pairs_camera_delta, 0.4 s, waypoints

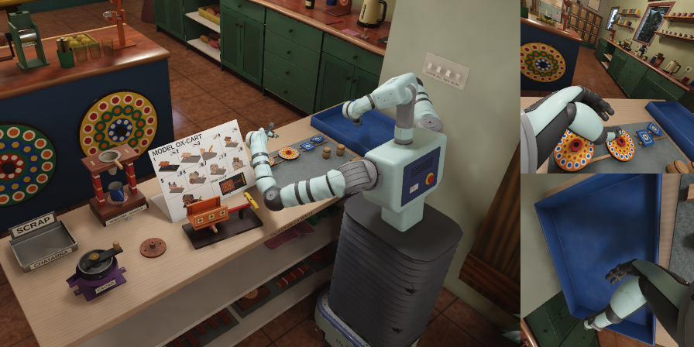R 499 -297 2305, 31 -51 81, 10 86 50, 70, tips 13 -2 104, 18 80 105, 3 81 105. L 64 -175 2077, 75 7 66, 58 42 -70, 21, tips 13 -22 104, 18 -56 105, 3 -56 105. Base. Camera 2088, 4 -80 -60

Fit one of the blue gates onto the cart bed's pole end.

R: position x=-41 y=+16 z=-9 rotation rx=+4.0 ry=-2.9 rz=+25.0 grip=+1 thumb thumb_x=+0 thumb_y=+0 thumb_z=+0 index index_x=+0 index_y=+0 index_z=+0 middle middle_x=+0 middle_y=+0 middle_z=+0 | L: position x=+0 y=+0 z=+0 grip=-1 thumb thumb_x=+0 thumb_y=+0 thumb_z=+0 index index_x=+0 index_y=+0 index_z=+0 middle middle_x=+0 middle_y=+0 middle_z=+0 | base forward=+0 left=+0 turn_left=+0.0
